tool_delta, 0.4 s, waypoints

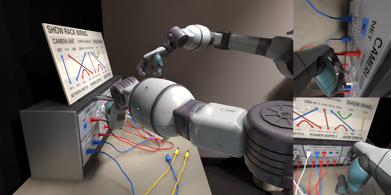R 8 171 1043, -18 94 -30, -87 -1 49, 21, tips 24 29 133, 25 87 135, 9 54 92. L -171 292 824, -45 9 89, -14 -99 4, 0, tips 24 -44 134, 28 -68 137, 9 -56 77. Base. Camera 1275, 0 26 97, 100 1 0

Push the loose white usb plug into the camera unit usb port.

R500500500500500500501t500500500i500499500m500500500 L510502500504503499501t503485492i503516490m500500501 B500500500
